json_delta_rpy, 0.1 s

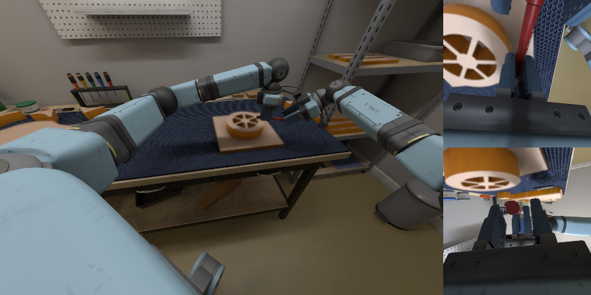R 720 140 160, -33 70 -64, -88 -47 -6, 36. L 681 217 154, -2 2 -100, -89 -46 1, 9. Camera 136 49 462, 61 44 -66, 58 -81 0

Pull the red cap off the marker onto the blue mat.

{"right": {"position": {"x": 0.0, "y": -0.1, "z": 0.0}, "grip": 0.00}, "left": {"position": {"x": 0.0, "y": -0.1, "z": 0.0}, "grip": 0.00}}
